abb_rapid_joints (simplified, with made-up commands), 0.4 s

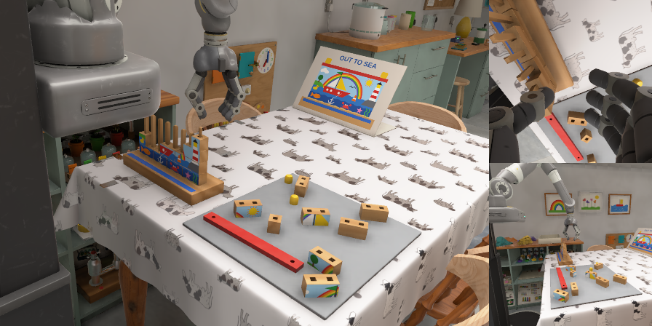R joints -35 40 -16 114 12 32 23, 524 170 224, 3 -1 -100, 89 -45 3, 42, tips 0 -34 176, 30 32 178, 0 31 178, -30 32 178. Torso joints 936. Base. Camera -275 -646 612, 68 59 -43, 68 -73 8
MoveAbsJ [-34.8,39.6,-16.5,114.1,12.0,31.8,23.1], v10, fine, tool0;
g_MoveTo 41.9;
Set_thumb [0.0,-33.8,176.1];
Set_index [30.3,31.6,178.0];
Set_middle [0.0,31.4,178.3];
Set_ring [-30.3,31.7,177.9];
Set_torso [936.4];
Set_base [0.0,0.0,0.0];

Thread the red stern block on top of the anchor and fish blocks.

MoveAbsJ [-24.0,45.2,-19.5,106.4,14.8,36.2,23.9], v400, fine, tool0;
g_MoveTo 42.3;
Set_thumb [0.0,-33.7,175.8];
Set_index [30.3,31.2,177.9];
Set_middle [0.0,31.5,178.2];
Set_ring [-30.3,31.3,177.9];
